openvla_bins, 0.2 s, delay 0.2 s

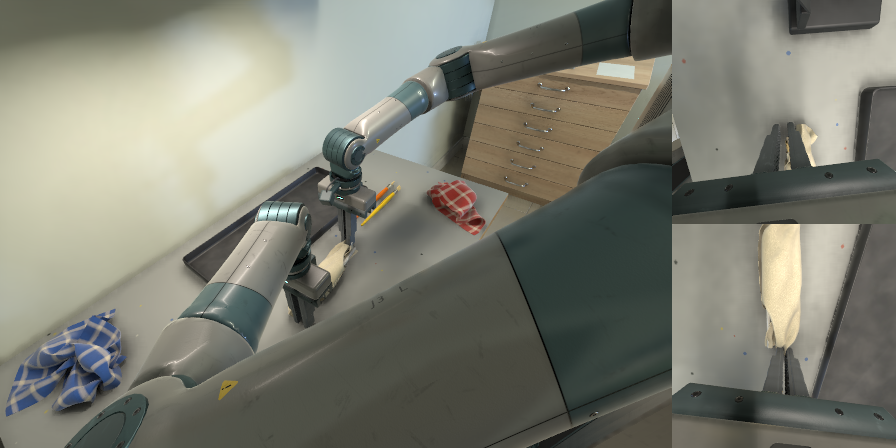R 31 40 820, 5 74 67, -81 -36 46, 5. L -65 193 659, 5 74 67, -83 -34 44, 14. Base. Camera 1378, -5 -74 -67

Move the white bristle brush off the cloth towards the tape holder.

128 127 128 128 128 128 13 128 128 128 127 128 128 28 128 128 128
